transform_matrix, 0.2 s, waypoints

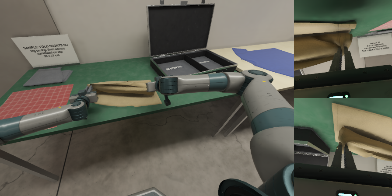R 677 -194 99, 81 1 -59, 0 100 1, 9. L 781 196 76, 97 0 -24, 0 100 0, 10. Base. Head -14 43. Camera 136 -21 524, 71 -18 -68, -25 -97 0
right matrix: -0.589 -0.003 0.808 0.677 0.003 1.000 0.006 -0.194 -0.808 0.006 -0.588 0.099; gripper: 0.009
left matrix: -0.237 0.005 0.971 0.781 0.001 1.000 -0.005 0.196 -0.971 0.000 -0.237 0.076; gripper: 0.010
base: 0.000 0.000 0.000
head: -0.252 0.750

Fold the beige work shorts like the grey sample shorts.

right matrix: -0.629 0.005 0.777 0.649 0.004 1.000 -0.003 -0.194 -0.777 0.001 -0.629 0.074; gripper: 0.005
left matrix: -0.311 -0.004 0.950 0.768 0.000 1.000 0.004 0.195 -0.950 0.002 -0.311 0.065; gripper: 0.005
